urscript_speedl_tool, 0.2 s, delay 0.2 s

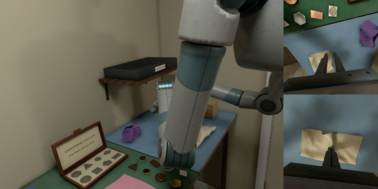R 257 546 1035, 0 100 0, 63 0 78, 2. L 100 487 936, 7 94 34, -76 -17 63, 25. Base. Camera 589, -2 30 95, 100 8 0

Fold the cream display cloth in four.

speedl(in_tool([0.000, 0.002, 0.030, 0.00, 0.00, 0.00]), a=5) # right
rq_move(255) # right
speedl(in_tool([0.000, 0.000, 0.000, 0.00, 0.00, 0.00]), a=5) # left
rq_move(205) # left
set_base([0.000, 0.000, 0.00])
